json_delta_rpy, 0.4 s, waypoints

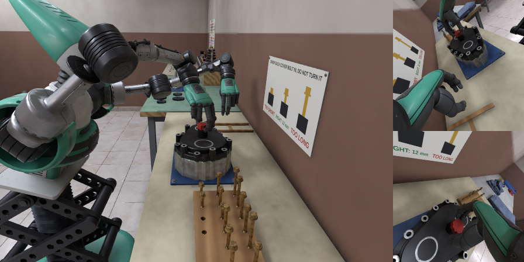R 538 -22 147, 0 0 -100, 47 -88 0, 45, tips 15 17 124, 24 76 125, 7 77 125, -10 41 66, -22 39 59. L 647 226 118, -1 2 -100, 0 100 2, 30, tips 15 -24 124, 24 -69 125, 6 -69 125, -10 -40 66, -21 -39 60. Base. Camera 485 -762 429, 4 92 -38, 100 -4 1

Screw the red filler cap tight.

{"right": {"position": {"x": -0.7, "y": -1.1, "z": 1.2}, "rotation": {"roll": 0.0, "pitch": 0.1, "yaw": 52.0}, "thumb": {"thumb_x": 0.1, "thumb_y": -0.2, "thumb_z": 0.0}, "index": {"index_x": -0.1, "index_y": -0.2, "index_z": 0.0}, "middle": {"middle_x": 0.0, "middle_y": 0.1, "middle_z": 0.0}, "ring": {"ring_x": 0.0, "ring_y": -0.8, "ring_z": -0.1}, "little": {"little_x": 0.3, "little_y": 0.1, "little_z": 0.3}}, "left": {"position": {"x": -0.2, "y": -0.4, "z": 0.4}, "rotation": {"roll": 0.1, "pitch": 0.0, "yaw": 0.0}, "thumb": {"thumb_x": 0.1, "thumb_y": -0.2, "thumb_z": 0.0}, "index": {"index_x": 0.0, "index_y": 0.2, "index_z": 0.0}, "middle": {"middle_x": 0.0, "middle_y": 0.2, "middle_z": 0.0}, "ring": {"ring_x": -0.1, "ring_y": -0.4, "ring_z": -0.2}, "little": {"little_x": 0.6, "little_y": 0.2, "little_z": -0.1}}, "base": {"forward": 0.1, "left": 0.1, "turn_left": 0.0}}
